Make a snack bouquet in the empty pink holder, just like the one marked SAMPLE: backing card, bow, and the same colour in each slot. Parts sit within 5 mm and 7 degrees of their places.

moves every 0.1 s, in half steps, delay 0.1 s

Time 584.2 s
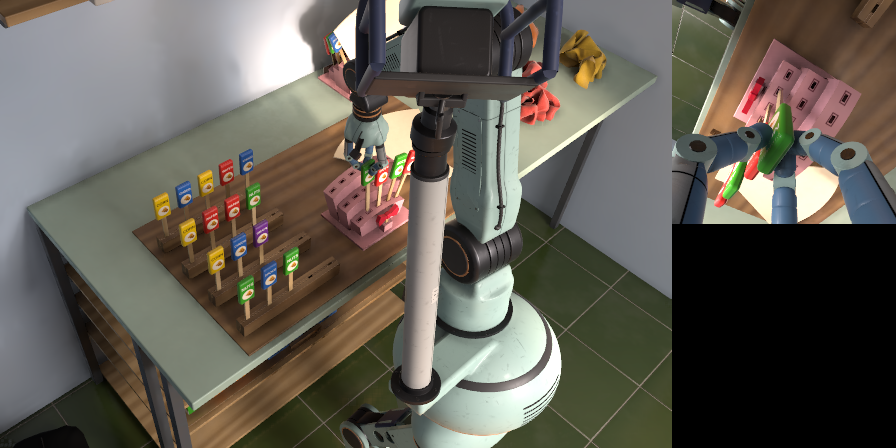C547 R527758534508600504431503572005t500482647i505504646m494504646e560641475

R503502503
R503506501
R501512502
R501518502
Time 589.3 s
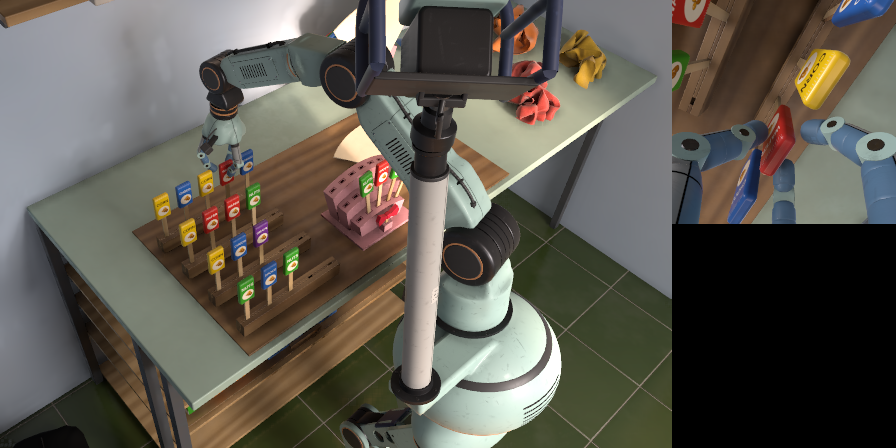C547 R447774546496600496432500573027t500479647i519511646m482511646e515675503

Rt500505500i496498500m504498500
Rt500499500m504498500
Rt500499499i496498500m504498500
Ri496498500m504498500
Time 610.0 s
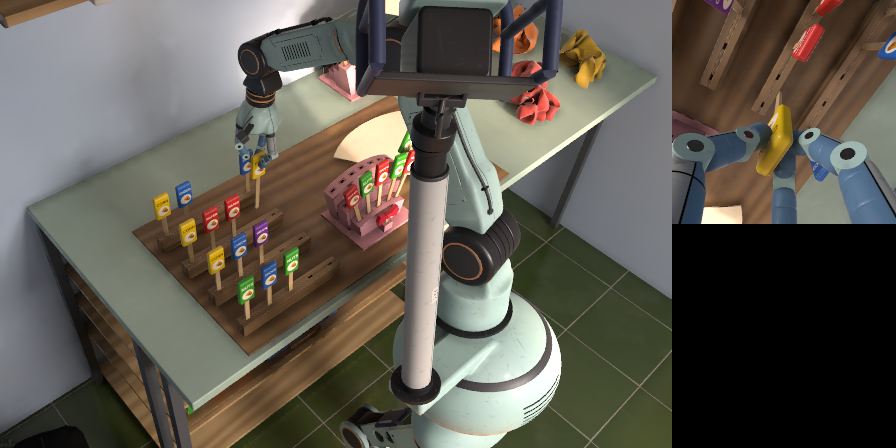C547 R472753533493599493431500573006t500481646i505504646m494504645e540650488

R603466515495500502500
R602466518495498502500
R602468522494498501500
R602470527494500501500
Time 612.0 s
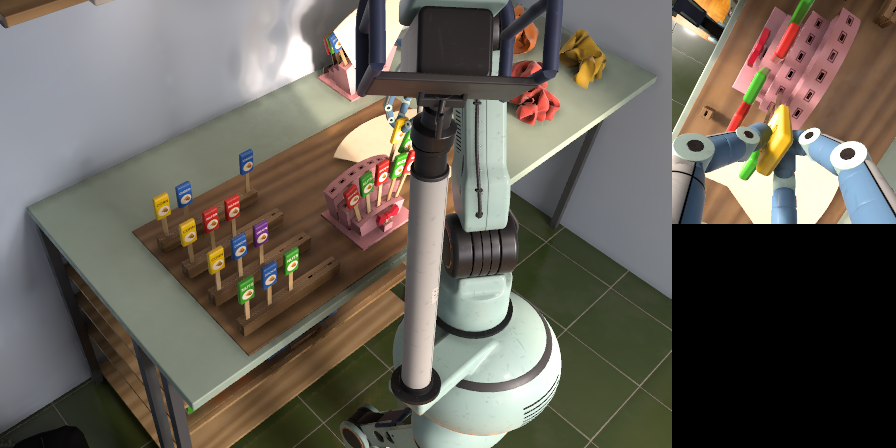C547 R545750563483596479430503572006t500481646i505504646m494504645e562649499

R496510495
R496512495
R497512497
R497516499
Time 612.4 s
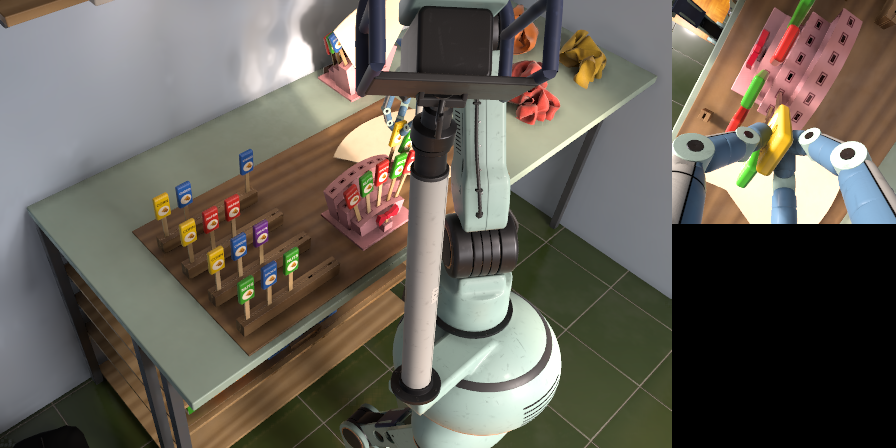C547 R544752562483596479430503572006t500481646i505504646m494504645e562649499

R497520499
R499524498499500503500
R499524498
R499522498
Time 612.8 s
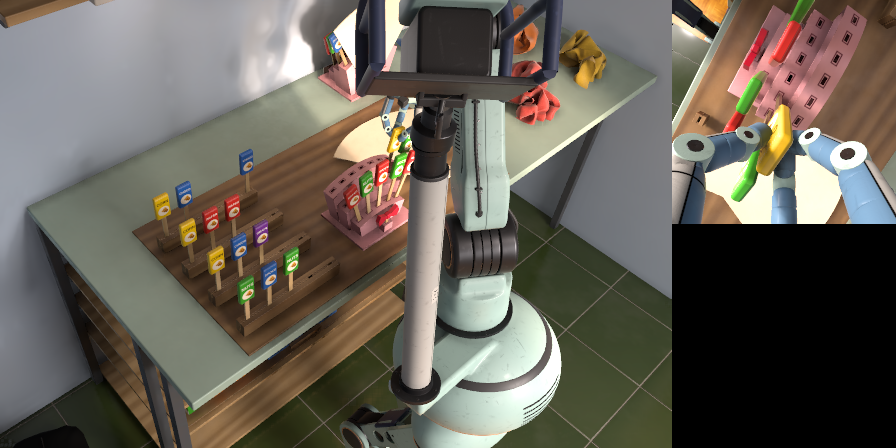C547 R544757562482596479430503572006t500481646i505504646m494504645e561650502

R497518497
R497510499
hold
hold
Rt500511495i487492491m513492492
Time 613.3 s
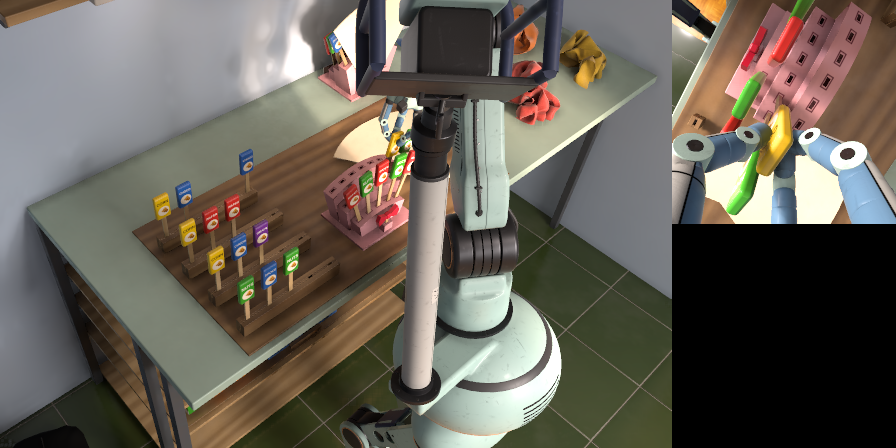C547 R544759562482596479430503572006t500480646i505504646m494504646e561651502

Rt500504499i495497498m505497498
Rt500499500i501500500m499501500
Rt500497500i503501500m497501500
Rt500495499i504502499m496502499
Rt500490500i514508500m487507500
Ri514508501
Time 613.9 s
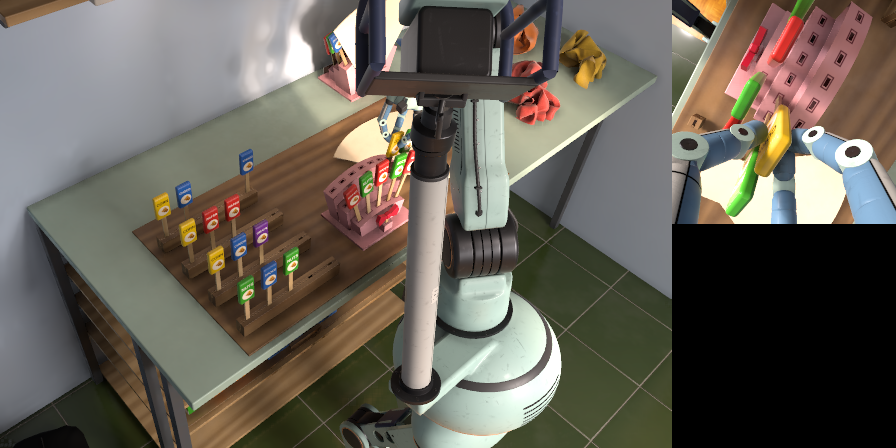C547 R544760562482596479430503572018t500474646i510507645m489506645e561651502

Rt500498500i511506501m490506501
Rt500504500m495503501
R500498500t500505500
R501494502
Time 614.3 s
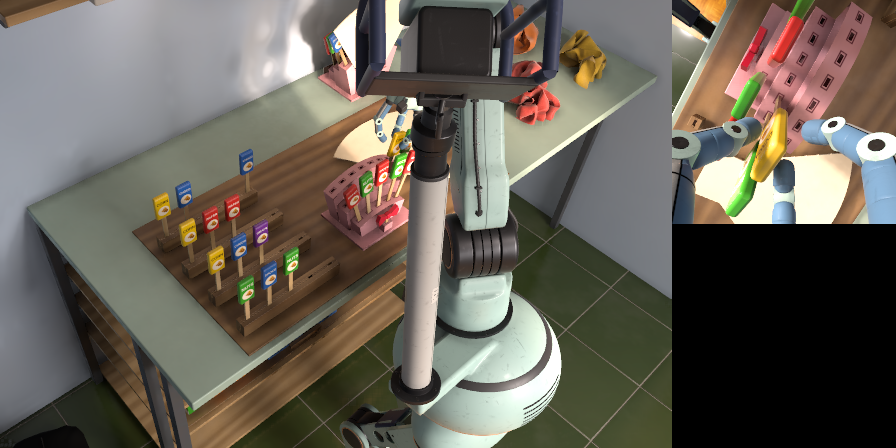C547 R544760562482596479430503572034t500474646i521513646m479512646e561651502

R503486503
R502474504
R489460505
R471454504
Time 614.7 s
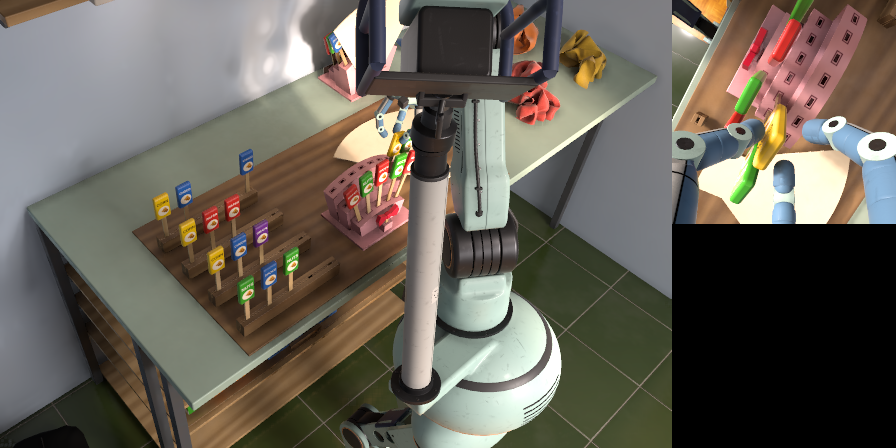C547 R544755563482596479431503572034t500475646i521513646m479512646e561650501

R438470499501502497500
R408488495503502497500
R394502493506500495500
R396508492508500494500
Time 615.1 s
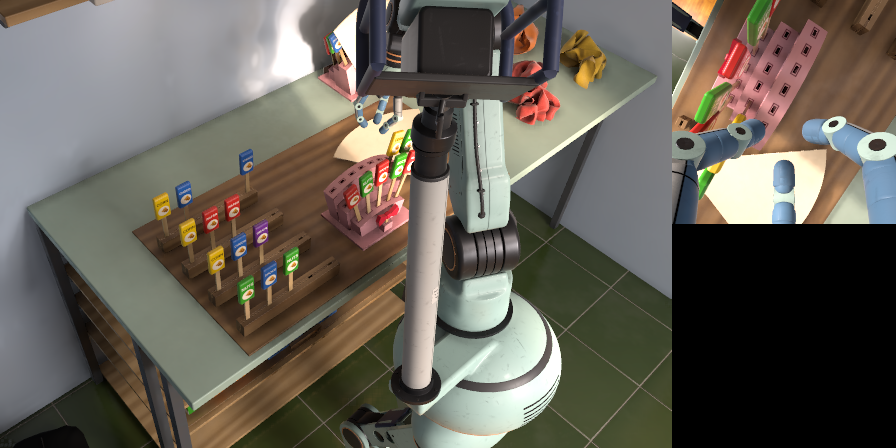C547 R526750562485597482431503572034t500475646i521513646m479512646e556650498

R396514492509502496500
R397518491507502497500
R397522489506502495500
R397524489506502495500
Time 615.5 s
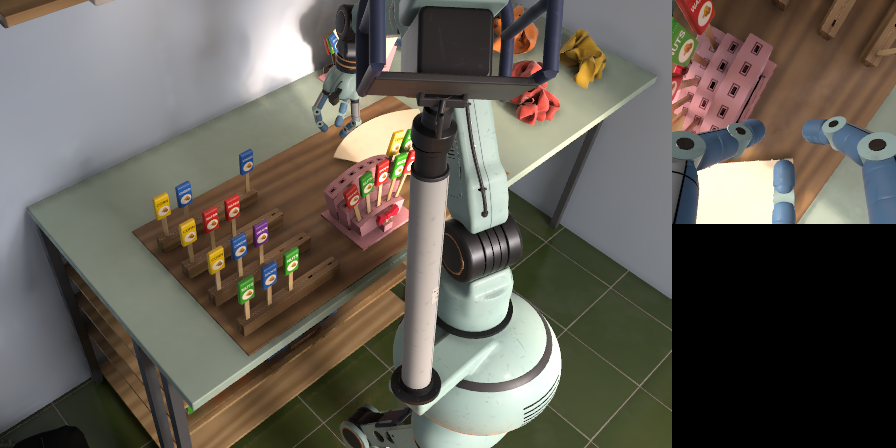C547 R504754560490599487432502573034t500475646i521513646m479512646e548653500

R398524488507502497500
R397524489507502497500
R399522490507502497500
R399522490507500497500
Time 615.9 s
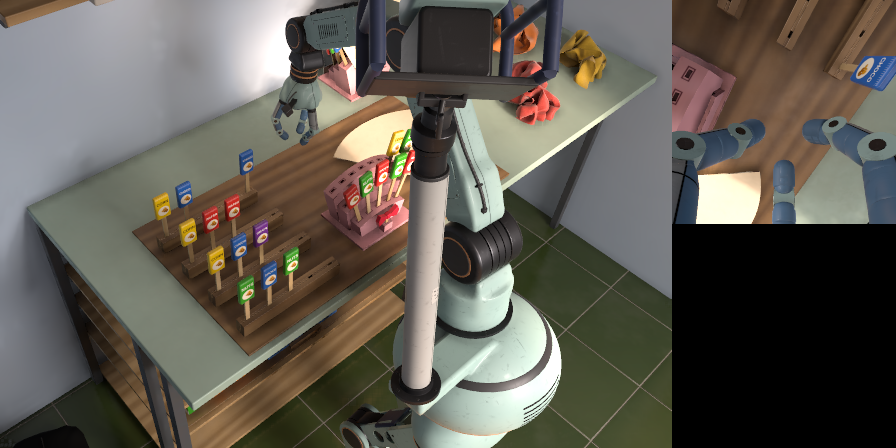C547 R482759558494600493433501574034t500475646i521513646m479512646e536659502

R399524490507500497500
R402526491505502498500
R420536492
R443546495
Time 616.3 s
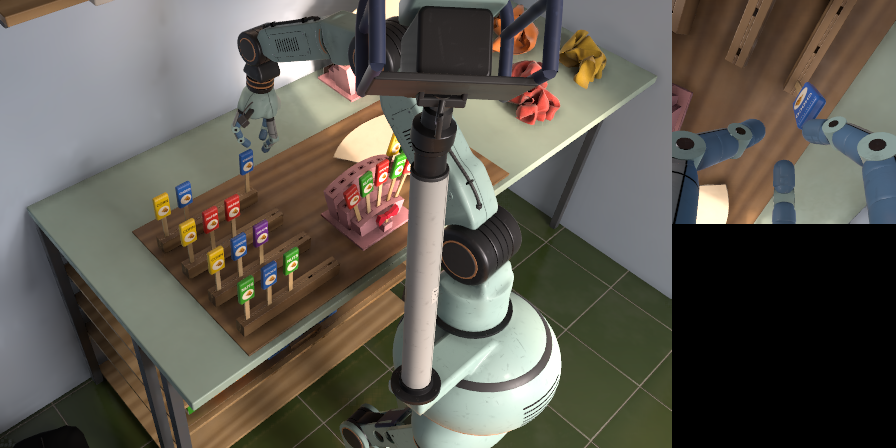C547 R461765556497600496433501575034t500475646i521513646m479512646e524668505

R471548498
R491542500
R500524500
R501508502
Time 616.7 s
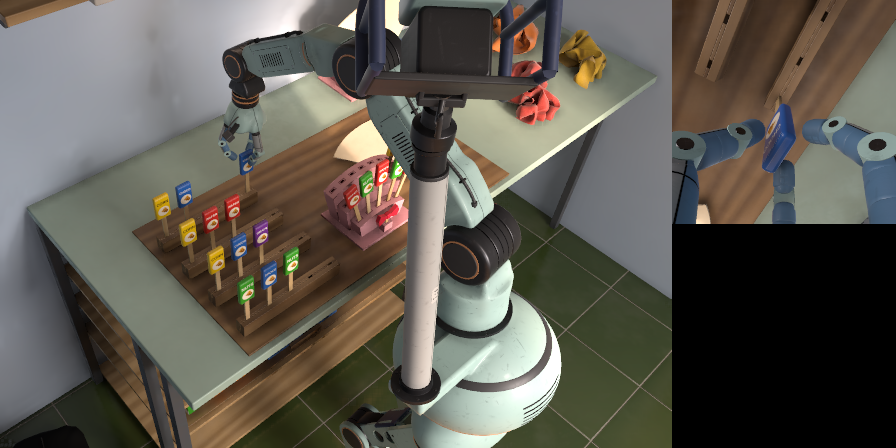C547 R458774555496600496433500575034t500475646i521513646m479512646e520673507

hold
hold
R499500503500496500500t500504500i496497500m504498500
R498502505
R498502505500498500500t500504500m504498500
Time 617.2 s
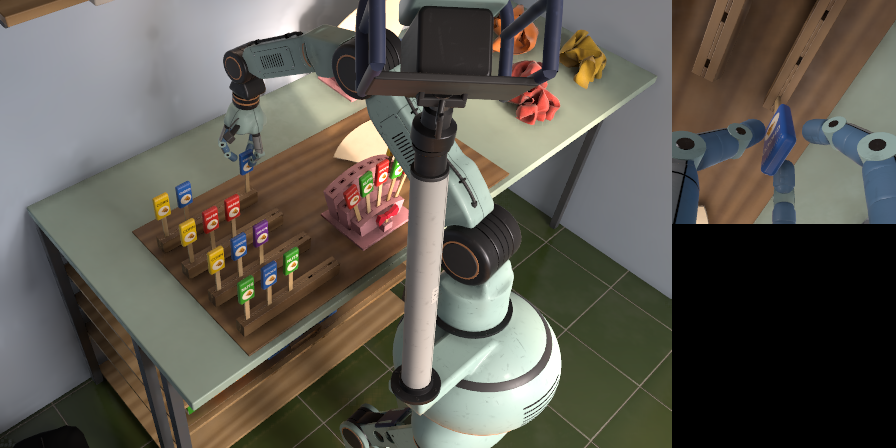C547 R457774556496600496432500573030t500477646i520511647m480511646e520673507

R499502503500498500500t500504500i496498500m504498500
Rt500504500i496498500m504498500
R500500500t500499500i496498500m504497500
Rt500499500i496498500m504497500
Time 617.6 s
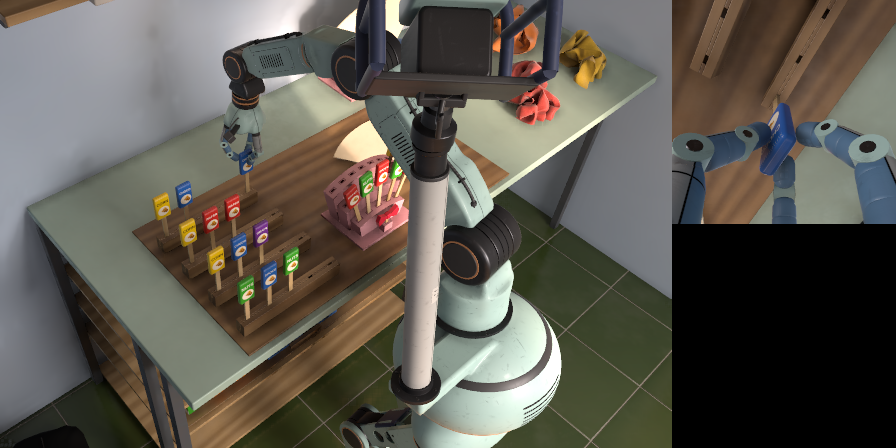C547 R457774556496600496431500573020t500481647i515509647m485509647e520674507

Ri496498500m504497500
Ri496497500m504498500
Ri495497500m504498500
R500496500i495497500m505498500
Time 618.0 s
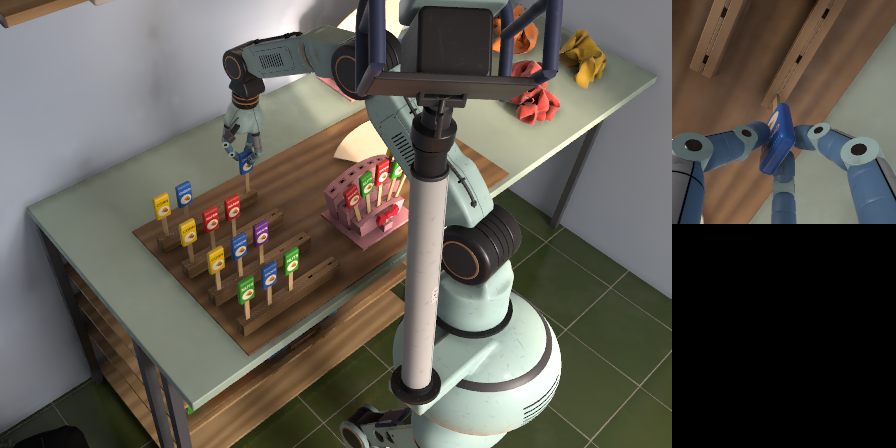C547 R457774556496600496431500573015t500479647i511506647m489506647e520674507

R500480500i495497500m505497500
R503460497i495497500m505497500
R517440490t500504499i496498498m503498498
R536428482t500510496i489494493m510494493
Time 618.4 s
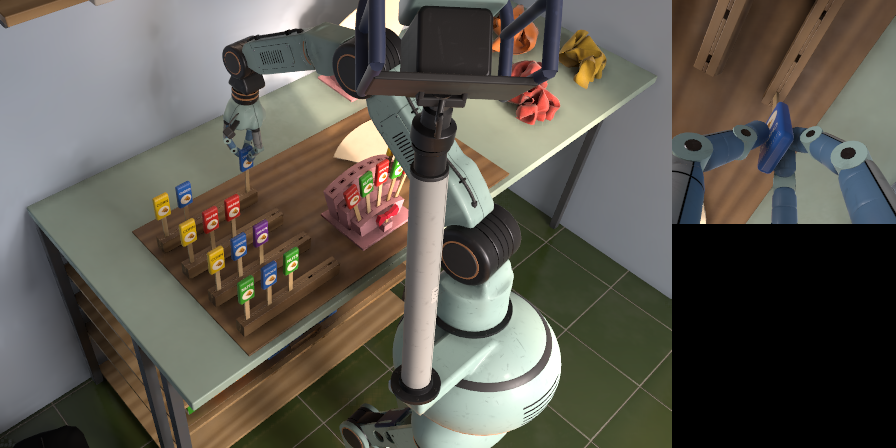C547 R458768556496600496431500573009t500478647i507504648m493504648e522670505

R560434473t500515493i483490487m516490487
R583444465t500516492i482489486m518489486
R594452465497500499500t500516493
R596454470i482490487
